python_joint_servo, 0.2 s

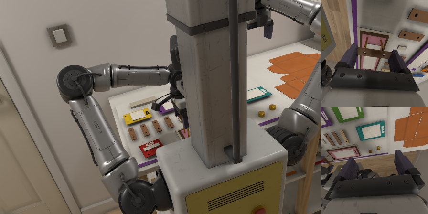R joints 164 49 -133 89 -48 110 -150, 402 -372 273, 0 0 -100, 0 -100 0, 94. L joints 137 17 -98 120 133 -75 5, 291 -9 95, 0 0 -100, 100 0 0, 79. Torso joints 88. Base. Camera -511 232 684, 83 -17 -53, -30 -94 -16
right.servo_j([2.861, 0.855, -2.320, 1.560, -0.838, 1.928, -2.614])
right.gripper.move(0.094)
left.servo_j([2.389, 0.289, -1.709, 2.101, 2.324, -1.311, 0.079])
left.gripper.move(0.079)
torso.move(0.088)
base.move(0.000, 0.000, 0.000)

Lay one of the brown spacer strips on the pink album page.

right.servo_j([2.861, 0.855, -2.320, 1.559, -0.838, 1.928, -2.615])
left.servo_j([2.386, 0.288, -1.710, 2.106, 2.322, -1.307, 0.083])
left.gripper.move(0.070)
